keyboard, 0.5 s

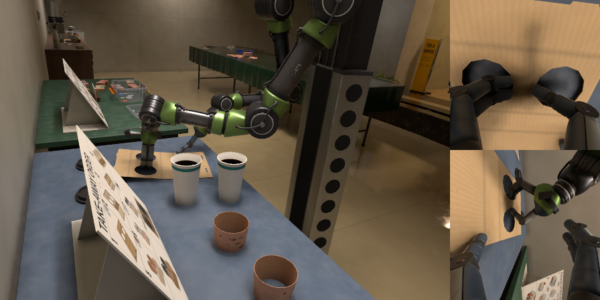R -159 435 1128, -79 16 -60, -13 -99 -9, 126, tips 0 -73 145, 12 71 147, -12 71 147. L -256 507 1016, -13 99 -3, -21 0 98, 27, tips 0 18 130, 12 -26 131, -12 -26 131. Base. Camera 520, 3 39 92, 100 -6 0

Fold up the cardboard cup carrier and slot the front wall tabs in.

R> x1 thumb 0 1 0 L> d11 r33 w2 k4 j20 x15
